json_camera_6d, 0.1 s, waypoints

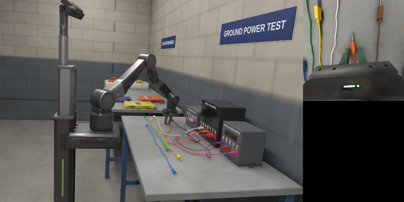R 128 172 2043, -17 86 48, 95 1 31, 25. Base. Camera 1370, 7 -98 -17
{"arm": {"position": [0.128, 0.172, 2.043], "rotation": [-0.263, -0.511, 0.818, 0.949, 0.013, 0.314], "gripper": 0.025}, "base": [0.000, 0.000, 0.000]}

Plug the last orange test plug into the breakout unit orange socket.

{"arm": {"position": [0.128, 0.175, 2.045], "rotation": [-0.262, -0.503, 0.823, 0.951, 0.008, 0.308], "gripper": 0.025}, "base": [0.000, 0.000, -0.001]}
